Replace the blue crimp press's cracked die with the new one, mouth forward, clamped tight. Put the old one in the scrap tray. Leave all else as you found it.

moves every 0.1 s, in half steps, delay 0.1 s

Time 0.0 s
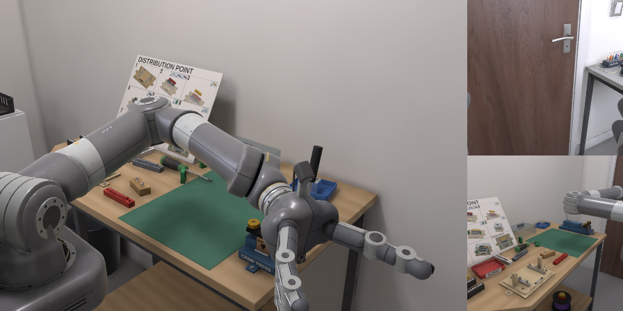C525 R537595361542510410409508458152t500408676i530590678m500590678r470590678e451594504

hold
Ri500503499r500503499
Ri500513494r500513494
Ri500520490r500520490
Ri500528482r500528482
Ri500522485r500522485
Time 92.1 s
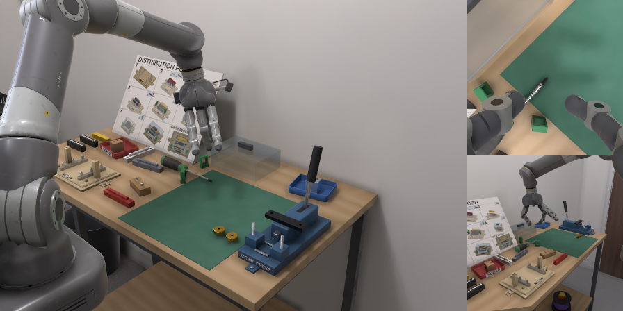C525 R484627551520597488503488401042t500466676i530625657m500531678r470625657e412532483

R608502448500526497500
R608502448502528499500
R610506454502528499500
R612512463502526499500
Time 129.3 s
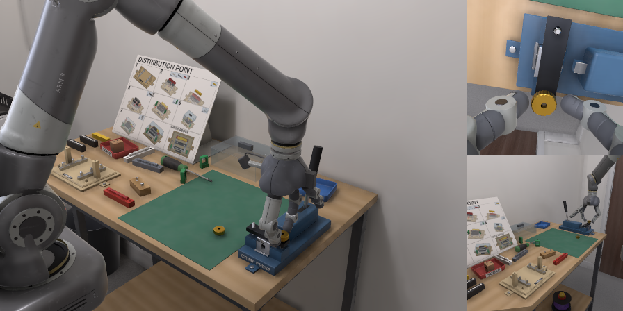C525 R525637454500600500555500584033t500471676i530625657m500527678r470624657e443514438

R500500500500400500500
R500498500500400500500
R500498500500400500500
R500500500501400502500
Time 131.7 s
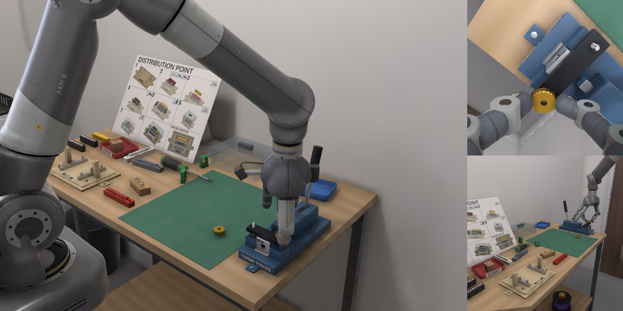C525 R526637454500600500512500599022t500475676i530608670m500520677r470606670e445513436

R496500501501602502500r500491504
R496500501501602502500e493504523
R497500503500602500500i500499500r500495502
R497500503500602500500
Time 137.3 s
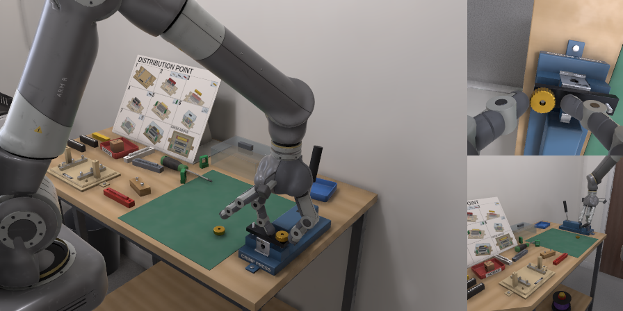C525 R525637454500600500411500547033t500471676i530625657m500527678r470624658e446513431

R500500500500460500500
hold
R500500500500500500500t500501500m500499500
Rt500503499i500498502m500496499r500499501
Rt500506498i500494505m500492498r500495504
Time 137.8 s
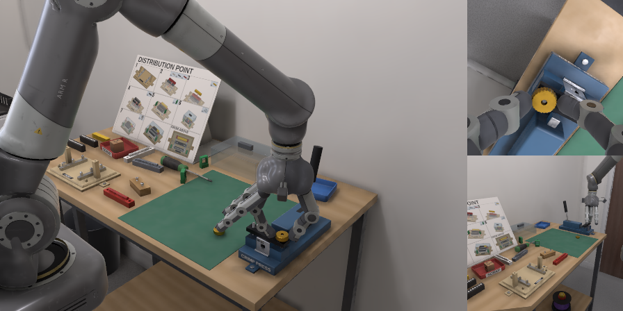C525 R525637454500600500402500520026t500474676i530625657m500523678r470624658e446513430

Rt500507497i500493506m500491497r500491507
R498500501500520500500t500509497i500492506m500491497r500491507
R498498501500560500500i500492506m500491497r500492506
R498498501500590500500t500508498i500492506r500492505
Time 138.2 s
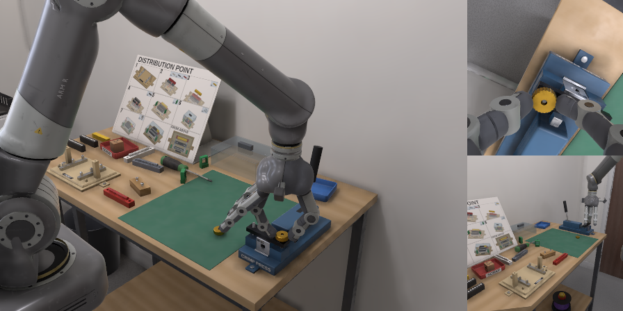C525 R525637454500600500406500533022t500475675i530617664m500521677r470615665e446513430

R498500501500600500500i500492505r500492505
R497500500500602500500i500492505r500492505
R497498500500602500500i500492505r500492505
R497498500501602502500i500492505r500492505e494500521
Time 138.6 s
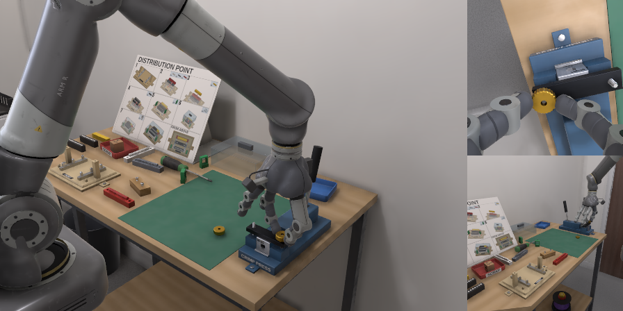C525 R525637454500600500446500584022t500475676i530608669m500520677r470607670e445513433

R497500500500602500500i500492505r500493504
R498500501500600500500
R497498503500600500500
R497500503500602500500
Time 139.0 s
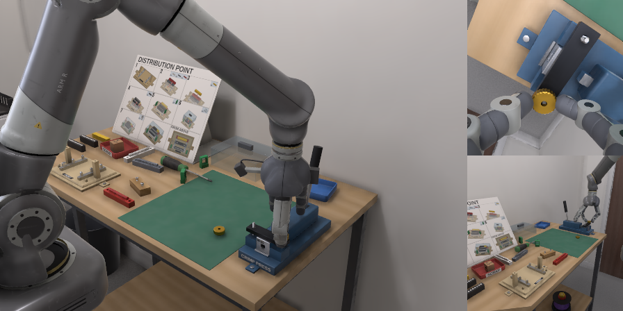C525 R525637454500600500521500598022t500475676i530600675m500521677r470599675e444513437

R497500503500602500500
R498498501500600500500
R498500501500602500500
R497500503500604500500
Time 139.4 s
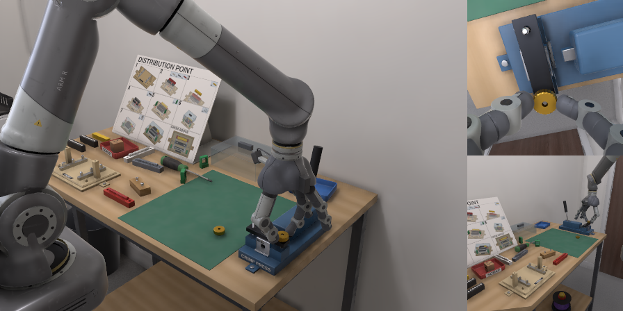C525 R525637454500600500589500546022t500476676i530598675m500521677r470598675e443514441

R497498503500604500500
R498500501500606500500
R498500501502606499500e491508530
R498500501500606500500
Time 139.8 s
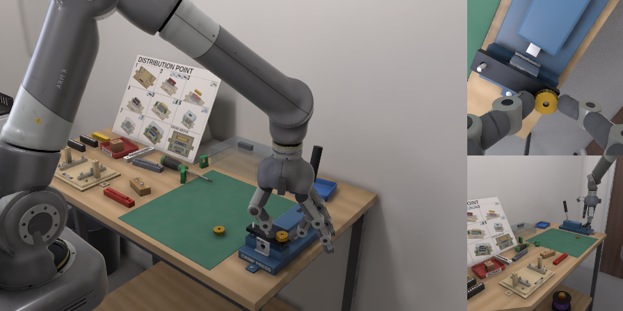C525 R525637454500600500595500468022t500477675i530598675m500522677r470598675e442515445

R498500501500606500500t500505498i500500499m500488496r500499500
R498500501500608500500
R498500501500610500500
R498500501500610500500i500497501m500488496r500498501
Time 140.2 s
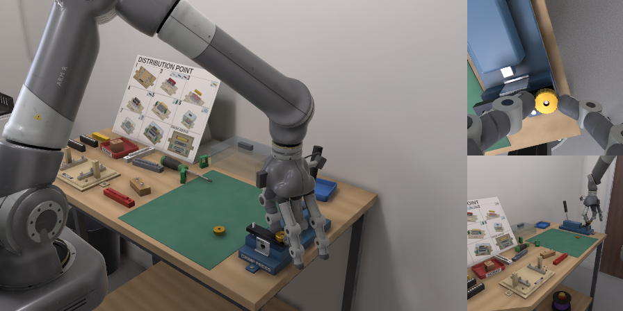C525 R525637454500600500550500413022t500477675i530598675m500523677r470597676e440517453

R498500501500612500500
R498500501500612500500
R497500503500610500500
R497500503500610500500
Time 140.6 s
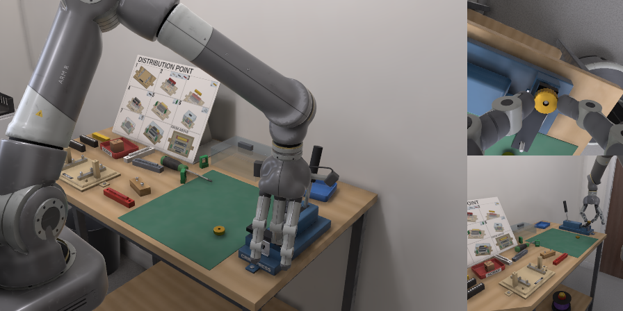C525 R525637454500600500457500410022t500477675i530595676m500522677r470595676e438521462

R497500503500612500500
R498500501500612500500
R498500501500610500500
R500500503501610502500
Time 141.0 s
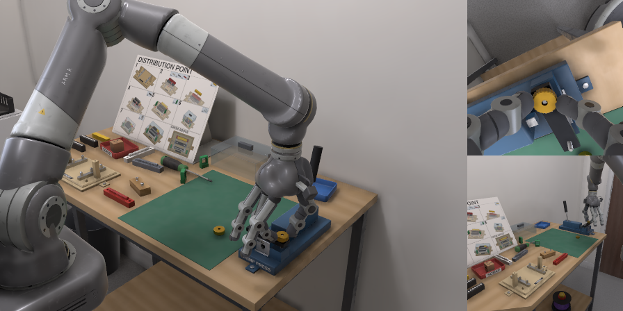C525 R525637454500600500407500463022t500476675i530595676m500521677r470595676e436530476

R500500503501606502500
R500500503500568500500
hold
R498498501
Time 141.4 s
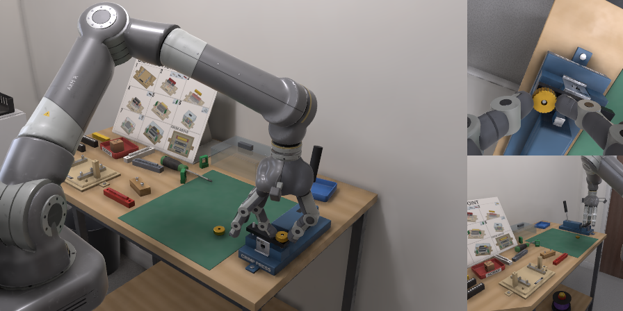C525 R525637454501600500406501535022t500475675i530595676m500521677r470595676e436542488

hold
Rt500506499m500493498
R498500501500500500500t500502499m500497499
R498498501500498500500t500499500m500501500
R498480501500482500500t500498500m500502500
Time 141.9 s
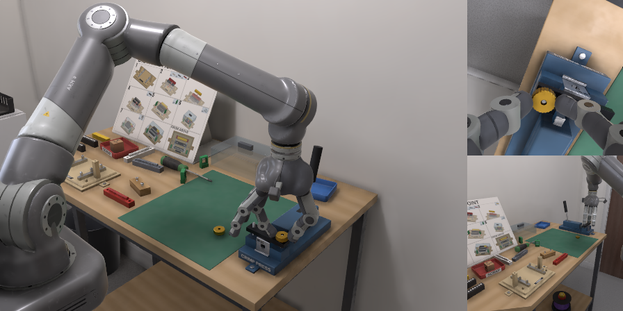C525 R525637454501600500407501536023t500475676i530595676m500521677r470595676e435542488

R497460503500462503500t500497500m500504500
R489464509498440501500t500497500i500505497m500505500r500505497
R483480517500422500500t500497500i500516491m500505501r500517491
R475492520500410500500t500498500i500517491m500504501r500519489
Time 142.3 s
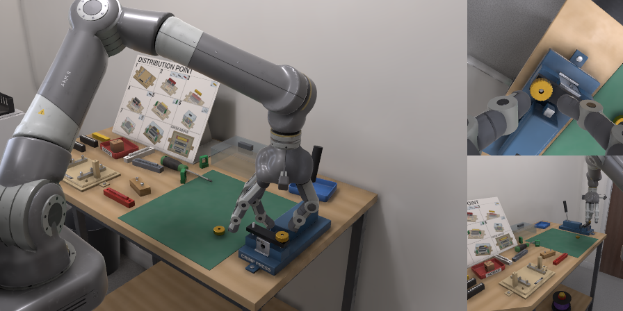C525 R524631455500600500400500509029t500472676i530596676m500524677r470596676e433535483

R474498522500406500500t500497500i500521487m500504501r500517489
R472500523500406500500t500498500i500515489r500510492
R473500524500408500500i500511491r500511491
R473502524500406500500i500506495
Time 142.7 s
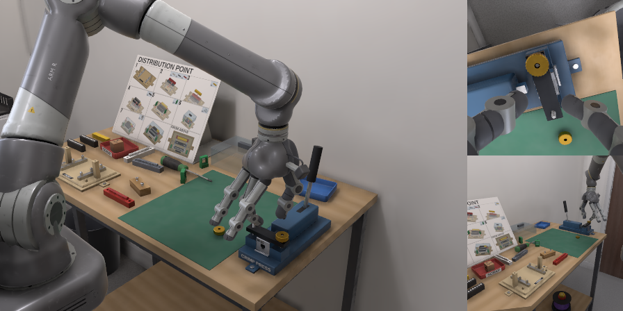C525 R519630459500600500414500449035t500470676i530616664m500528678r470614665e427523471

R472502523500406500500t500499500m500501500r500506495
R472502523500406500500i500502499
R472502523500408500500
R473502524500408500500
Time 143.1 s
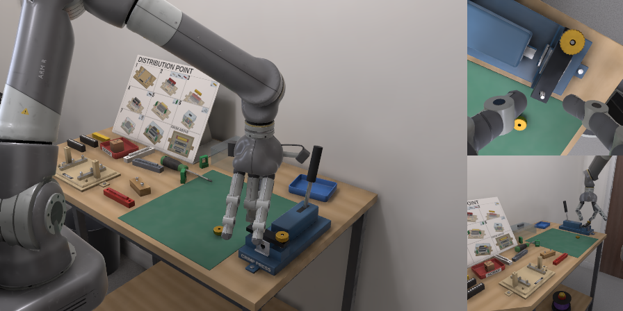C525 R512630465500600500480500402038t500468676i530625657m500529678r470624658e424515458

R473502524498406501500t500499500m500501500
R471502524500406503500i500502498
R473502524501406502500i500502498
R472500523500408500500
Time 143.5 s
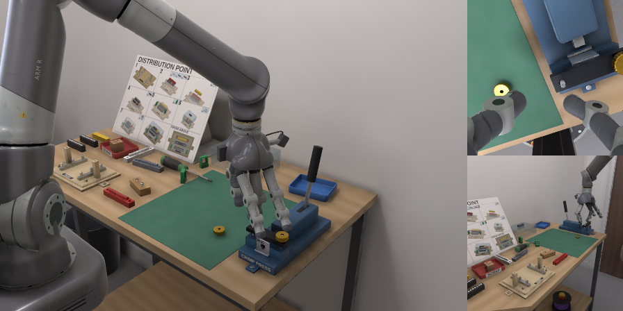C525 R505631471500600500551500414039t500468676i530623659m500530678r470624657e424511448

R472500523500408500500m500501500
R472502523501406502500
R473504524501406502500i500503497
R473508524500406500500
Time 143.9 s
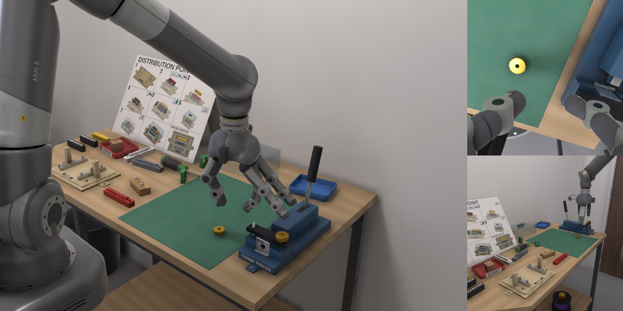C525 R499631476500600500595500470040t500467676i530623659m500531678r470624657e423509441

R472512523500406500500m500499500
R477520519500408500500
R480530516500410500500t500502500i500502498m500498500
R486542511500424500500t500504499m500495499r500499501
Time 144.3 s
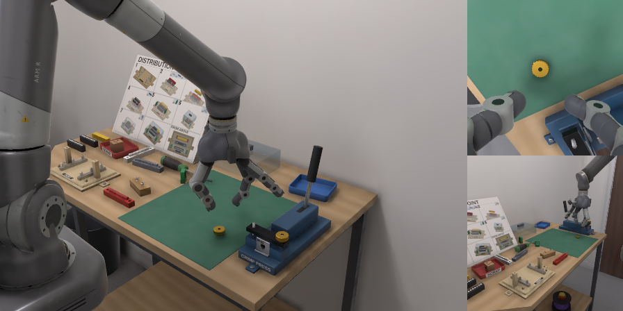C525 R494633480500600500594500533040t500467676i530622659m500531678r470624657e423509439

R492548506501444502500t500502500m500498500r500501500
R497532503501470502500i500504496
R500510500m500501500
hold
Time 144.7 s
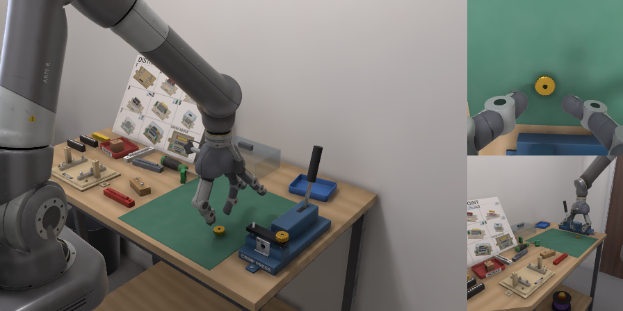C525 R491643482500600500564500577035t500470676i530621660m500528678r470625657e426510444

hold
R500528500
R500554500e514516543
R501552502
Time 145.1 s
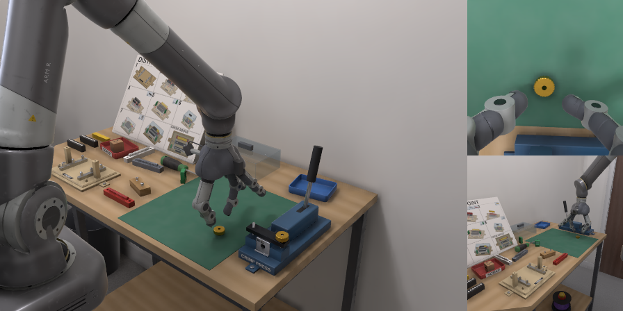C525 R491644483500600500564500577036t500469676i530622660m500528678r470624658e427511445

R500532500t500505500i500503497m500496500
R500514497
Rt500505500m500496500
Rt500505500m500496500
